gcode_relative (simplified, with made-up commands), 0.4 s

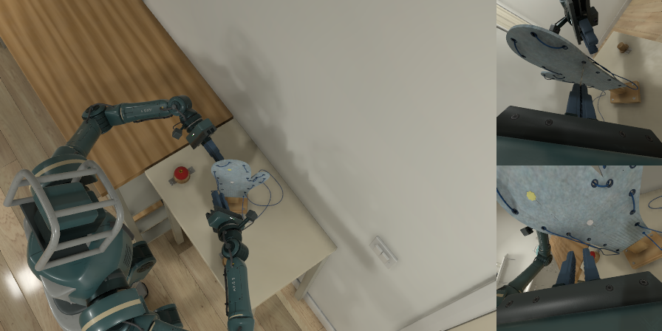R 445 17 207, 19 94 -30, 62 -35 -70, 15. L 499 125 225, 20 -93 -30, -36 21 -91, 1. Base. Camera 205 -553 1754, 22 36 -91, 89 -45 3

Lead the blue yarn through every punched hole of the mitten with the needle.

T1 G91 G1 X2.8 Y-2.7 Z-22.6
T2 G91 G1 X23.9 Y43.4 Z15.1 A1.4 B-2.3 C1.6 S0.2
